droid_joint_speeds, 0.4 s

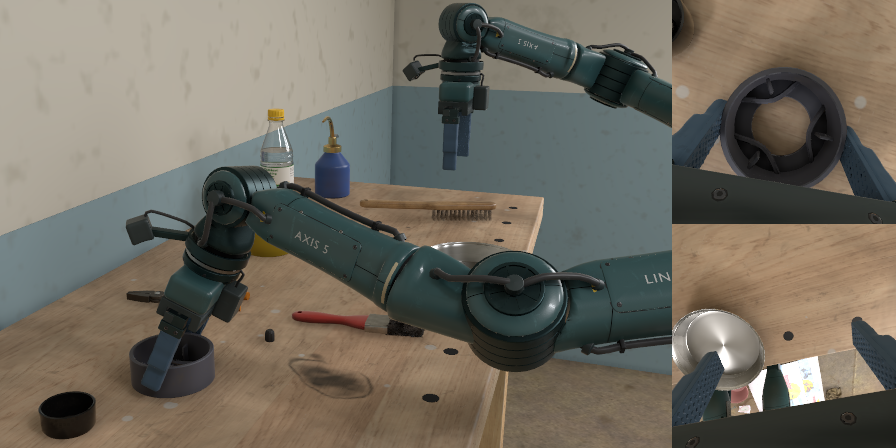R joints 110 47 -89 84 -78 107 -141, 497 -278 172, 0 0 -100, 0 -100 0, 110. L joints 76 18 -46 43 42 -83 22, 715 261 27, 40 6 -91, 13 -99 0, 91. Torso joints 317. Camera 298 931 408, 31 -91 -28, -95 -32 1

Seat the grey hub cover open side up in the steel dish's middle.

[0.00, 0.00, 0.00, 0.00, 0.00, 0.00, 0.00, 0.00, 0.17, -0.01, 0.04, 0.08, 0.03, -0.24, -0.03, 0.20, 0.000]
